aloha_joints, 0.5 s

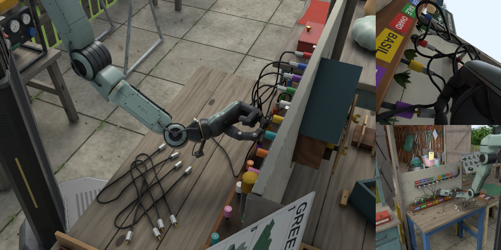R joints 50 17 52 -57 52 -21, 630 -418 173, 74 -68 -1, 65 70 32, 0, tips 17 45 129, 26 61 131, 8 53 81, -13 50 72. Torso joints 822. Base. Camera 163 -1175 980, 21 70 -68, 96 -29 0
[0.869, 0.299, 0.914, -1.003, 0.910, -0.373, 0.00, 0.017, 0.045, 0.129, 0.026, 0.061, 0.131, 0.008, 0.053, 0.081, -0.013, 0.050, 0.072, 0.822, 0.000, 0.000, 0.000]

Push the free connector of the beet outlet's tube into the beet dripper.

[0.884, 0.329, 0.819, -0.976, 0.954, -0.429, 0.00, 0.025, 0.068, 0.116, 0.030, 0.042, 0.116, 0.008, 0.053, 0.080, -0.013, 0.050, 0.071, 0.822, 0.000, 0.000, 0.000]
